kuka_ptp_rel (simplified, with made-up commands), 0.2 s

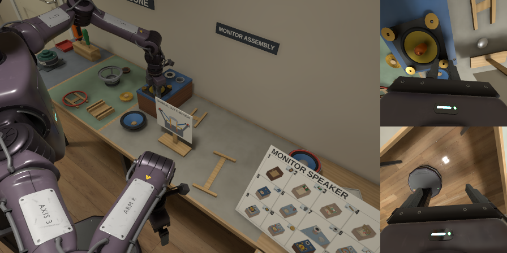R joints 101 84 -120 133 -75 -12 137, 302 -312 193, 0 0 -100, 0 -100 0, 110. L joints 94 40 -123 73 -61 12 -48, 554 312 147, -1 0 -100, 12 -99 0, 22. Torso joints 873. Base. Camera 213 -673 979, 33 62 -71, 89 -45 2

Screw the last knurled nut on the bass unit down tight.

R: PTP_REL {A1 -0.29, A2 -0.13, A3 -0.21, A4 -0.21, A5 0.43, A6 -0.28, A7 -0.17}
L: PTP_REL {A1 1.21, A2 -0.42, A3 -2.79, A4 0.61, A5 2.22, A6 1.17, A7 -24.16}
L: GRIP(13.1)
SET_torso({t1 2.2})
